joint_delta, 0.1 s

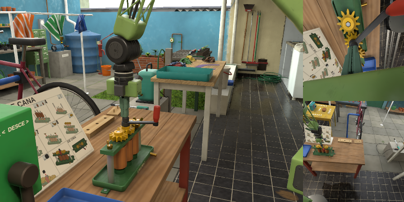R joints -18 41 118 0 21 85, 725 213 194, 0 0 -100, -92 -40 0, 0. Torso joints 774. Base. Camera 59 793 524, 65 -70 -29, -73 -68 0

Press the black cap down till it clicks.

R500491499500509500528 B500500500
